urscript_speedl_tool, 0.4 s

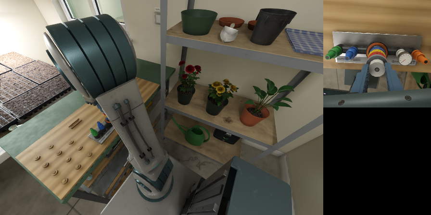R -295 468 420, 0 100 0, 34 0 94, 28. Base. Camera 1458, 0 75 67, 100 0 0

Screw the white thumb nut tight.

speedl(in_tool([0.000, 0.000, 0.000, -0.02, 0.00, 0.01]), a=5)
rq_move(155)
set_base([0.000, 0.000, 0.000])
